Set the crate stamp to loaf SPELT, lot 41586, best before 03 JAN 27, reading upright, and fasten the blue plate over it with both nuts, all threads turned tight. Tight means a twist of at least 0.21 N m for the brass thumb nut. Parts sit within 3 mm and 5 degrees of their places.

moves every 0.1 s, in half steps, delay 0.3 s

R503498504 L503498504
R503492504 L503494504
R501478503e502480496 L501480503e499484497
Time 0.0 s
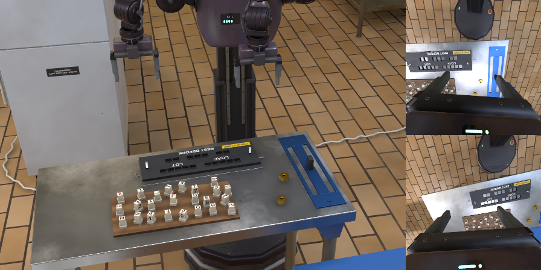C534 R441707634500600500600500507110e412617702 L532719641500600500600500507110e583605682

R501462503e503464495 L502464501e497466496
R503454504e503456495 L502454501e498458499
R503458504e503458495 L503458504e499460497
R503466504e500462491 L503466504e497464492
R503482504e500478491 L503482504e495480491
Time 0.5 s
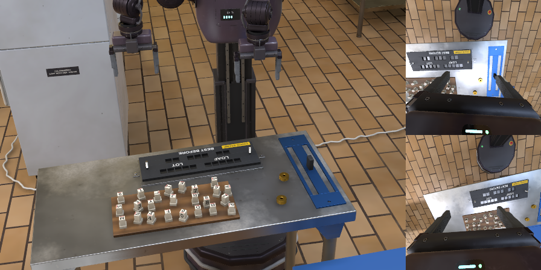C534 R440701634500600500600500507110e412613703 L532714641500600500600500507110e583601683

R502496501
hold
hold
hold
hold
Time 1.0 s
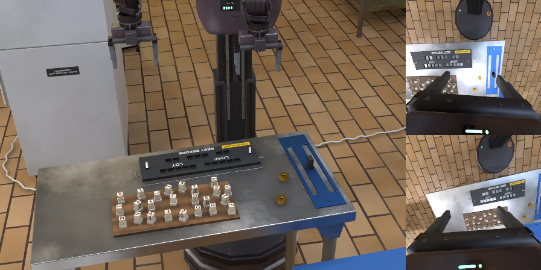C534 R440696634500600500600500507110e412605702 L532708641500600500600500507110e583594682

B503495507
B509484520
B516472535
B522463547
B527457555
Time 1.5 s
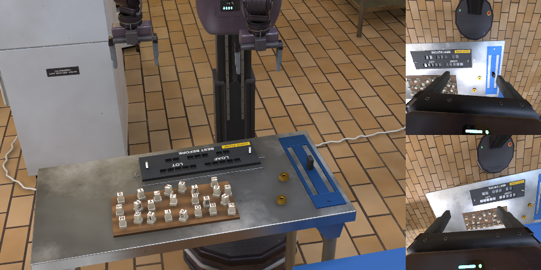C534 R441695633500600500600500509110e412605701 L532708641500600500600500509110e583594682

B528455557
B526458554
L506498507 B521465545
B515475533
B508487518
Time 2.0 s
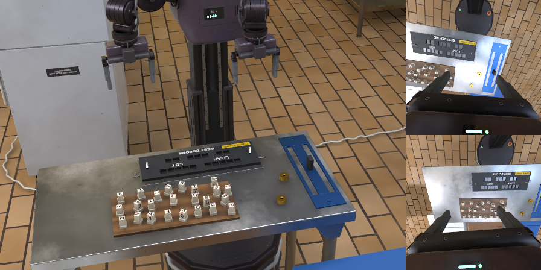C534 R441696602500600501596500528110e401605667 L529708627500600501596499528110e572594679

hold
hold
hold
hold
hold
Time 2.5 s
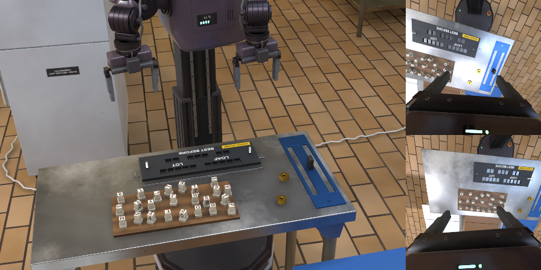C534 R444696590500600500593500536110e397605647 L530708623500600500593500536110e567593678

hold
hold
hold
hold
hold
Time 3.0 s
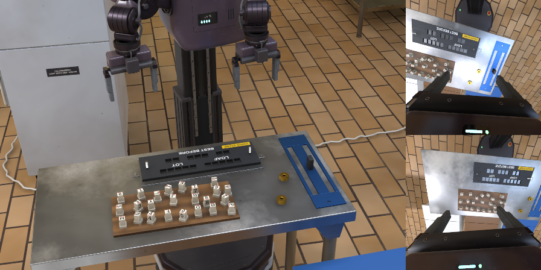C534 R444696590500600501593500536110e397605647 L529708622500600501593500536110e567594677

hold
R496500498
R490502498499498497500
R486502498498496495500
R481500498496494494500
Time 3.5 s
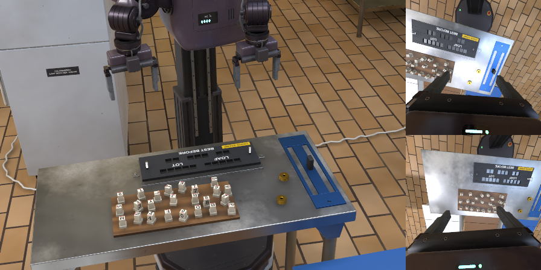C534 R444696591500600500593500536110e397605647 L529708623500600500593500536110e567594678

R478502499496490494500
R475506497495488491500
R471512495495486491500e465532512
R471516495494484489500e464538512
R473522496494482489500e463542513
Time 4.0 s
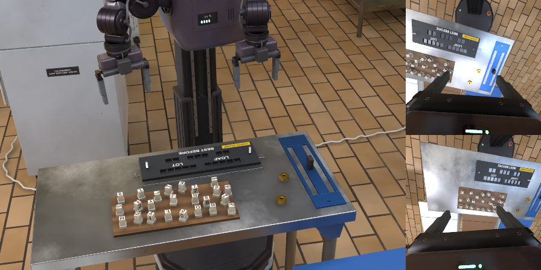C534 R439697589506600498591496542110e393608650 L529708623500600500593500536110e567594678

R476530500494478489500e464548512
R483536503493472486500e464554510
R491542505492468485500e466560506
R502548505491464487500e468568498
R514552509491460487500e474572490
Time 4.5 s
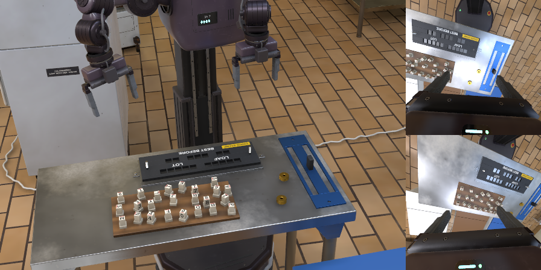C534 R431704587518598495580488558110e382620655 L529708623500600500593500536110e567594677

R524556509491454487500e479574483
R538558509488450488500e485576475
R550558510486446487500e492572470
R558556514485440489500e501568461
R563554516484436492500e507566452
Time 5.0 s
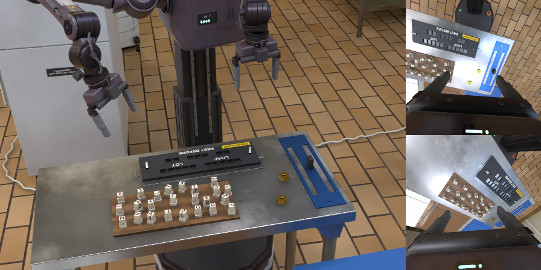C534 R434719588534594497550485585110e374638655 L529708623500600500593500536110e567594678

R568548515481434493500e516556448
R569544517480432495500e521548446
R566540520479430497500e527540442 Le500500496
R560536517478430501500e529528443
R558532514474424503500e537514436
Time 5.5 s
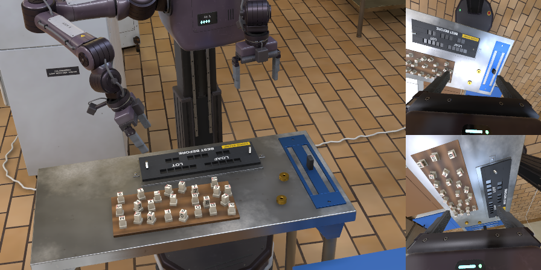C534 R451734591541591506491497600110e375656644 L529708623500600500593500536110e567594678

R547530513476428504500e540506439
R533524509477432507500e539498445
R522522506478434509500e539490450
R513516501480438510500e538484452
R505512498481442513500e537480458
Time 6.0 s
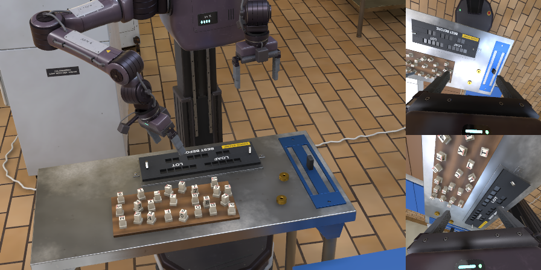C534 R466744594533594512430515570110e383662628 L529708623500600500593500536110e567594678

R499510493482446514500e539476465
R494508489484452515500e535474468
R491504487485458513500e533478476
R488500488488464512500e529476481
R487498490490470513500e521478483
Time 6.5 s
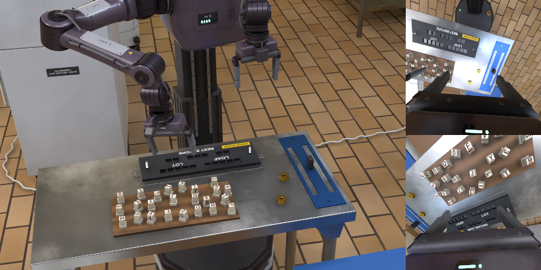C534 R468748593515599509402513518110e393657617 L529708623500600500593500536110e567594678

R489498490490476511500e522482486
R491500491494482508500e516486490
R494496495497488505500e512490493
hold
hold
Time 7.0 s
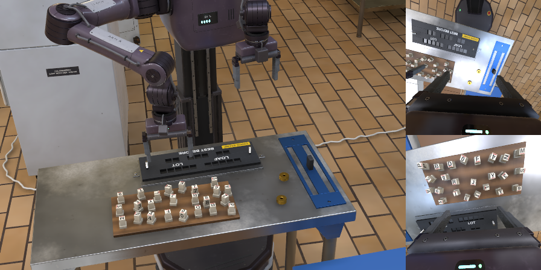C534 R464749589502600501401502487110e400651612 L529708623500600500593500536110e567594678

R501498503498500499500
hold
hold
hold
hold
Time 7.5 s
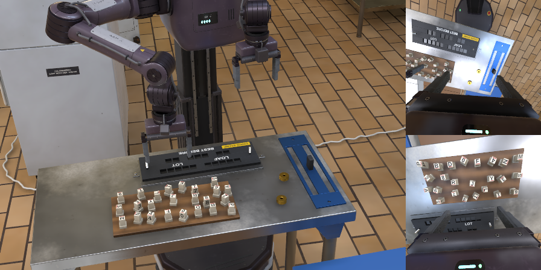C534 R464748588500600500401500483110e400650612 L529708623500600500593500536110e567594678

R503498504
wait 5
R496498500499500502460 L505502504500496500460
R487500494501500503460 L513506506500488500460
R467514480500502500460 L531514510500470500460
R446532465500504500500 L550524517497450501500e557524492
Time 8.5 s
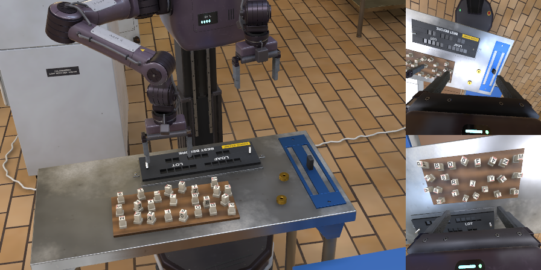C534 R464748588500600500401500483110e400650612 L529708623500600500593500536110e567594678

R422548450500506500460 L571538522497426501460e596548488
R407558439500508500460e476534518 L591552527500408500460e622576489
R402558436500508500460e482532514 L603562531502398501460e638608499
R409550439497506501469 L607566531500392500466e637634514
R429534453497504501500 L609572531500390500500e617638533
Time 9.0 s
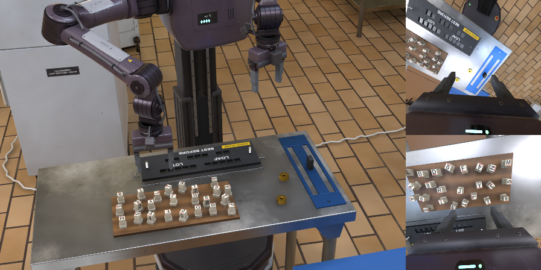C534 R452755580500600501401500486073e396652615 L540714626500600499573501569076e580599676

R448520469500504500500 L608576533501392498500e586612547
R470506484 L604578533501392498500e562590556
R486500493 L600578532498394499500e545578559
L593574528498404499500e534576556
L582568523500416500500e525566550
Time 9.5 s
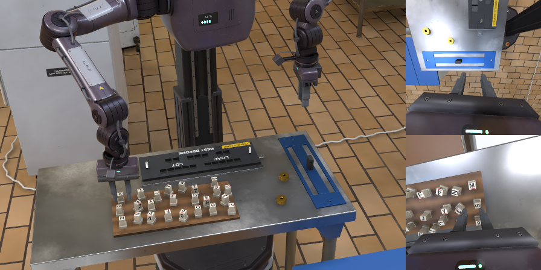C534 R429768565500600501400500491028e394658617 L569733633499600500479500598034e614632684

R501498503 L562554518500436500500e513552533
L542536513499458497500e508534521
L523520507499476497500
L509508504500488500500
hold
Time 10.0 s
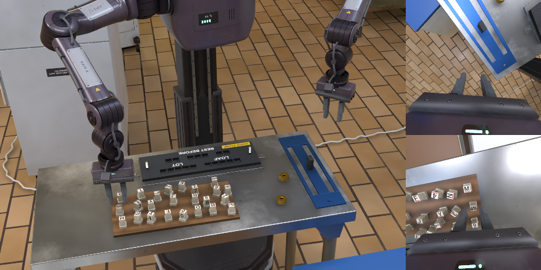C534 R428768564500600501400500492028e394658617 L593753640499600500412499548034e623651699

hold
hold
hold
hold
hold
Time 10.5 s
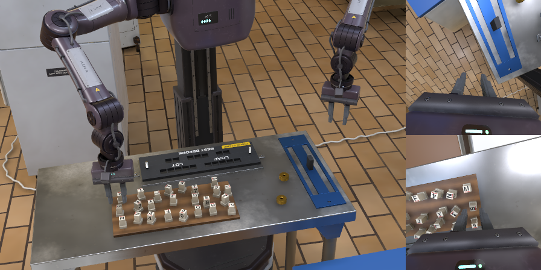C534 R427768564500600501400500492028e394658617 L596756640500600500407500537034e624653701

hold
L500498504
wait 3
R499508502498502499500
R500520500
R499532502
R501536503
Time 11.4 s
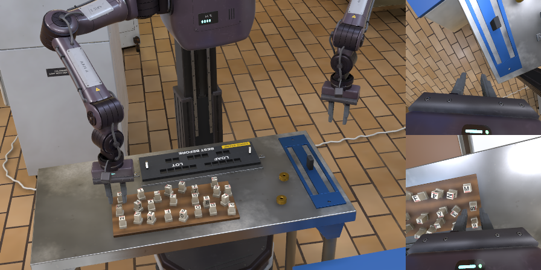C534 R428768564500600501400500492028e394658617 L596755641500600500407500537034e624653701

R499526502e511520492
R499512502e504520495
R500504504 L499498502
hold
hold
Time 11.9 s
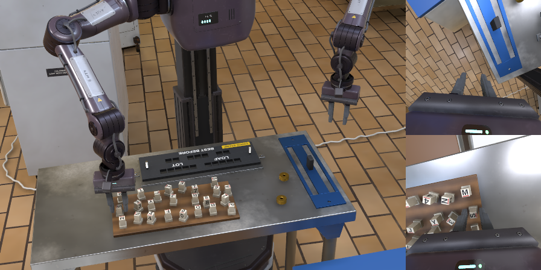C534 R428776564500600500400500492028e396661615 L596756640500600500407500537034e624653701

R499498502499500502472
hold
R501498503500500500500
hold
hold
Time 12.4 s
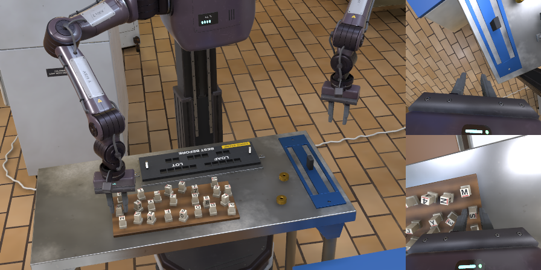C534 R427776564499600500400499492028e396662615 L596755640500600500407500537034e624654701

R499498502
hold
hold
R501488503
R501474503
R501450503
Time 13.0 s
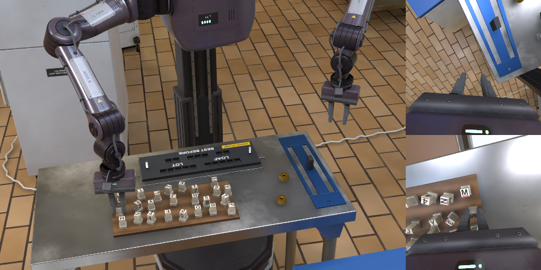C534 R427776564500600500400500492015e396662615 L596755640500600500407500537034e624654701

R504434506500502500500
R517444515500508500500
R534462527500516500500
R557482543502528501500
R578494555502538501500
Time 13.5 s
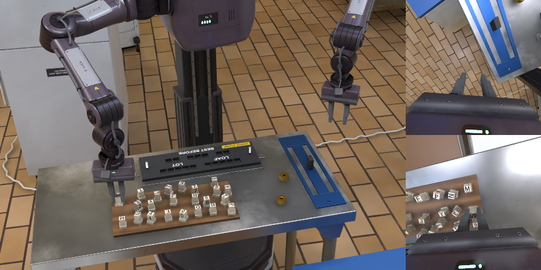C534 R429765564500600499400500494015e392659618 L596755640500600500407500537034e624654701

R595498567500544500500
R600500574500548500500e534502470
R602500575500550500500
R603498573500550500500
R602500575501550498500
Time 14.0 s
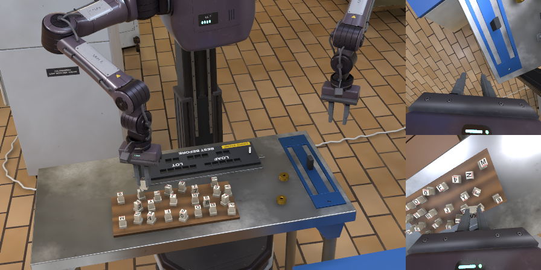C534 R448762578499600500404499526015e394659617 L596755640500600500407500537034e624654701

R602500575501550498500e571514458
R602500575500550500500e582516457
R601498572500550500500e596518461
R602498575500552500500
R601498572500550500500e610510472
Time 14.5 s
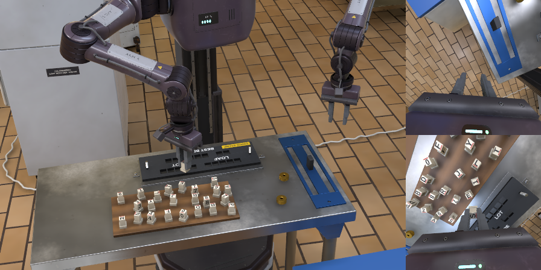C534 R477762598500600500426500567015e408662606 L596756640500600500407500537034e624653701

R593500570501546498500e614504483
R586500562500544500500e609490489
R567502549500536500500e589494498
R547506536501526498500
R525522523501514498500
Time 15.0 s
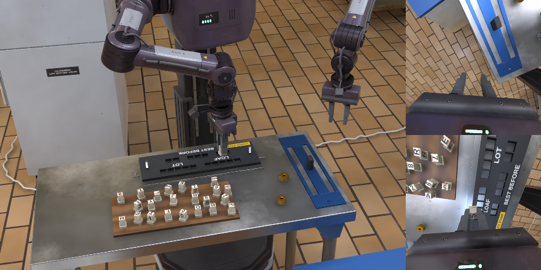C534 R505762617499600500463500593015e437666598 L596756641500600500407500537034e624653701

R508538511500506500500
R501540503
R499536502
R499522502
R497510501
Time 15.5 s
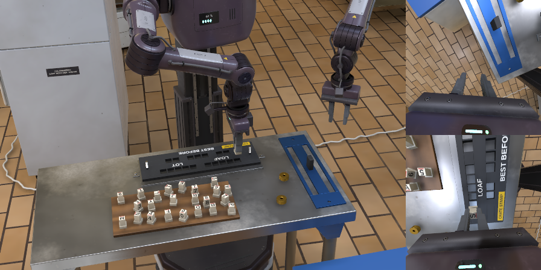C534 R515768623499600500480499598015e453669598 L596756641500600500407500537034e624653701

R497502501498502499500
hold
hold
hold
hold
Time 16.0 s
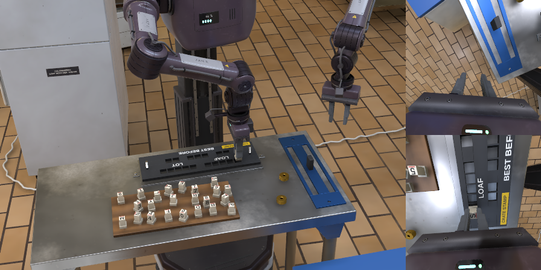C534 R515773624499600500481500598015e454672599 L596756641500600500407500537034e624653701

hold
R494500499
hold
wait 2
R497498501
hold
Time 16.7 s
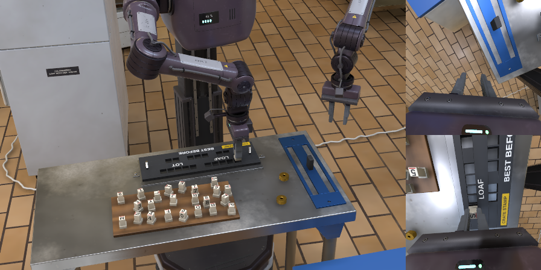C534 R515773623499600500481500598015e453672599 L596756640500600500407500537034e624653701

hold
R497500501
R496504500501500498500
R496506500
R496508503
R496508503
R499508502
R497510501
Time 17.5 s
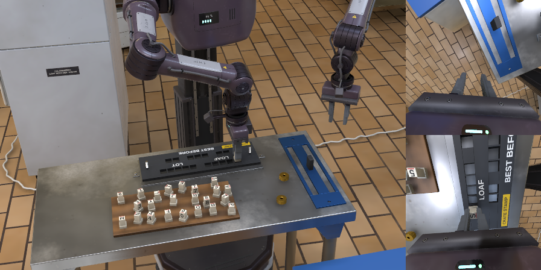C534 R515774623500600500481500598015e453673599 L596756640500600500407500537034e624653701

R497510501
R497506501
hold
hold
R497500501500500500513
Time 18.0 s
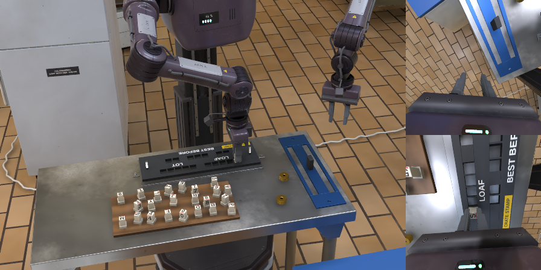C534 R515777623500600500481500598015e453674599 L596756641500600500407500537034e624653701

hold
hold
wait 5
R497484501
R497470501500498500500
R497452496500496500500
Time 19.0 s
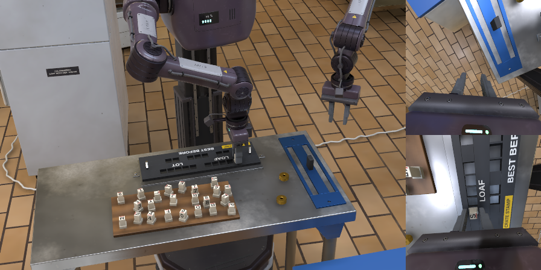C534 R515777623500600500481500598028e453674599 L596756640500600500407500537034e624653701

R496442485500490500500e491458491
R495458460500472500500
R490482431500452500500
R488494399500434500500
R485498378500420500500
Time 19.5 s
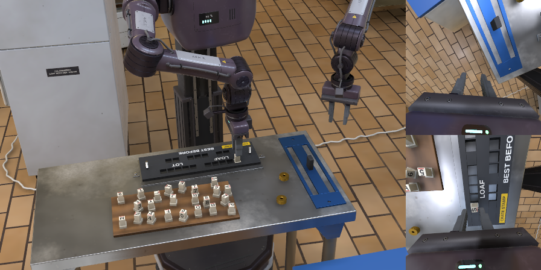C534 R515767622500600500477500597028e451668598 L596756641500600500407500537034e624653701

R484498369500412500500e501464498
R484498369499412497500e514464502
R488498375499414497500e523476502
R487502386498420499500
R490510409498436499500
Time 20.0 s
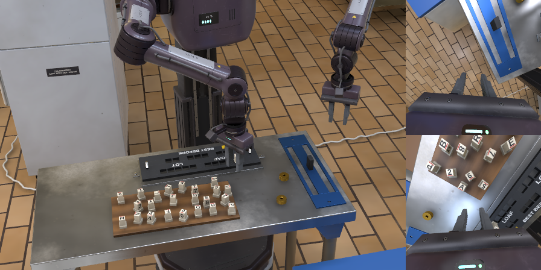C534 R511765593499600501423499563028e447659597 L596756640500600500407500537034e624653701

R492516432498452499500e530522501
R492512461498472499500e517524501
R494504484500486500500e514514502
R495500496
R496500503
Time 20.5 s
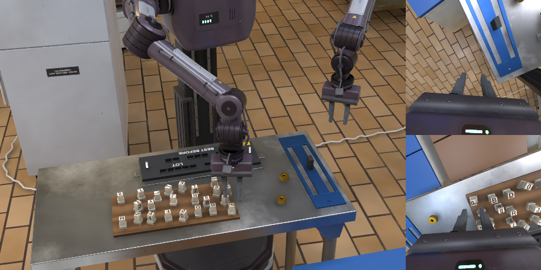C534 R509767564500600500400500502028e454657597 L596756640500600500407500537034e624653701

hold
hold
R496510503
R496520503498498499500
R496530503
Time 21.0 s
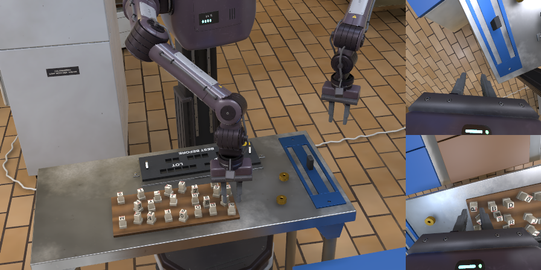C534 R508768562500600501400500496028e455658598 L596756641500600500407500537034e624653701

R497534501
R498526504e510534502
R497512501e504528502
hold
hold
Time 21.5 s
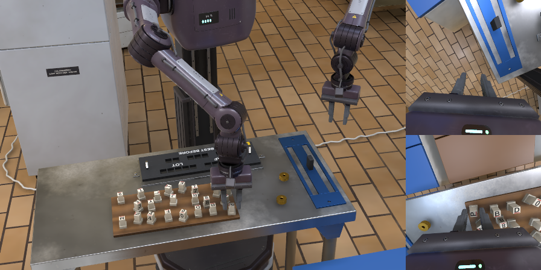C534 R508775562500600500400500495028e457662598 L596756640500600500407500537034e624653701

hold
R498498504500500500472
hold
hold
hold
hold
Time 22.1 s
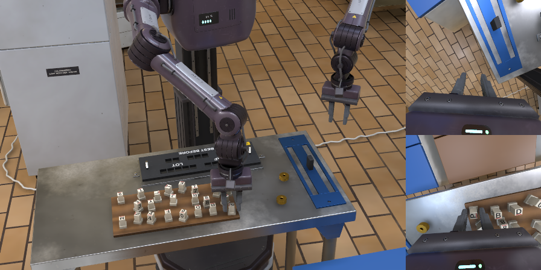C534 R508776562500600500400500495028e456665598 L596756641500600500407500537034e624653701

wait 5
R496498503
hold
R496498503
hold
hold
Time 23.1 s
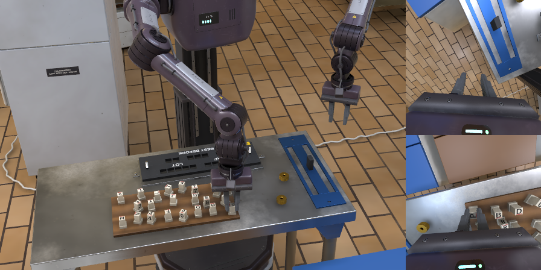C534 R508776562500600500400500495015e456665598 L596756640500600500407500537034e624653701

R496486503
R496470503
R496448505500502500500
R497434512500506500500
R496446531500520500500
R498468556500538500500
R498488590502558501500
